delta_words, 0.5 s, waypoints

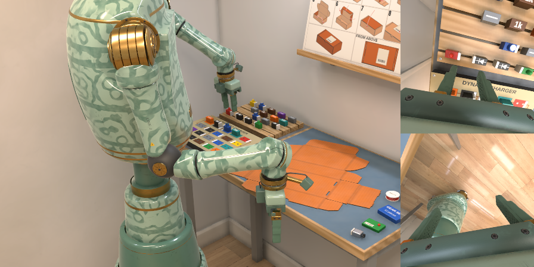R 137 869 1244, 0 100 0, -2 0 -100, 110. L 61 876 2071, 8 100 5, 59 -1 -81, 41. Base. Camera 927, -3 43 90, 100 7 0

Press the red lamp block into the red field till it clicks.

L left 3 down 6 away 43 tipaway 0 B500500500
